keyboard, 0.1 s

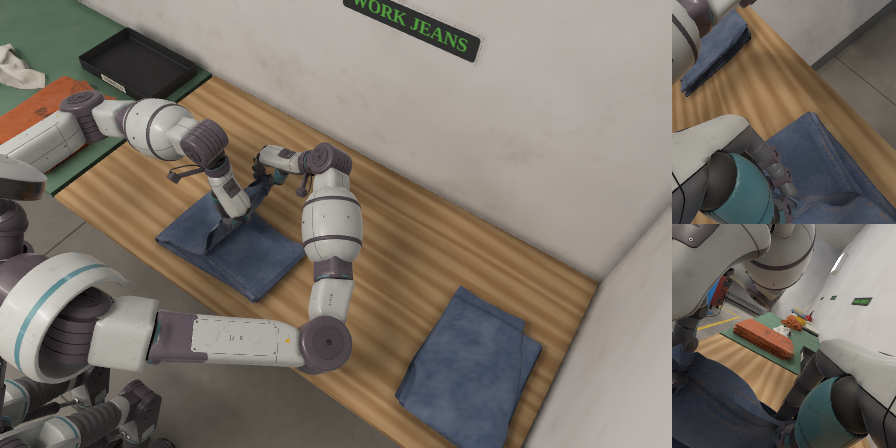R -146 1164 980, -35 93 12, -76 -36 55, 0, tips 19 52 152, 25 71 155, 5 69 154. L -236 1164 862, -25 93 29, -76 -37 53, 0, tips 22 -52 151, 31 -70 154, 6 -70 153. Base. Camera 1348, 4 81 58, 100 -4 0

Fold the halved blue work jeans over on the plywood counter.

R> d8 f10 s6 i1 j1 L> d8 f10 s5 j1
